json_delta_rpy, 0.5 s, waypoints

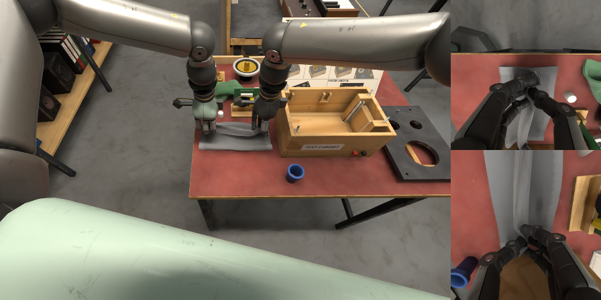R 570 -4 864, 0 1 -100, 97 24 0, 3, tips 0 -9 145, 23 1 146, 0 11 147, -23 2 146. L 528 175 860, 0 1 -100, 99 16 0, 1, tips 0 12 144, 23 7 142, 0 -6 147, -23 3 145. Base. Camera 123 17 1403, 52 12 -85, 23 -97 0

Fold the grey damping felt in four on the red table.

{"right": {"position": {"x": 10.1, "y": 1.9, "z": -16.1}, "rotation": {"roll": -0.5, "pitch": 0.0, "yaw": -0.9}, "grip": 0.00, "thumb": {"thumb_x": 0.0, "thumb_y": 20.7, "thumb_z": -11.4}, "index": {"index_x": 0.0, "index_y": -9.1, "index_z": -4.5}, "middle": {"middle_x": 0.0, "middle_y": -14.6, "middle_z": -6.0}, "ring": {"ring_x": 0.0, "ring_y": -8.3, "ring_z": -4.0}}, "left": {"position": {"x": 10.7, "y": 3.1, "z": -16.1}, "rotation": {"roll": 0.0, "pitch": -0.2, "yaw": 0.1}, "grip": 0.00, "thumb": {"thumb_x": 0.0, "thumb_y": -17.4, "thumb_z": -8.6}, "index": {"index_x": 0.0, "index_y": 0.5, "index_z": -0.1}, "middle": {"middle_x": 0.0, "middle_y": 14.0, "middle_z": -6.0}, "ring": {"ring_x": 0.0, "ring_y": 6.9, "ring_z": -4.1}}}
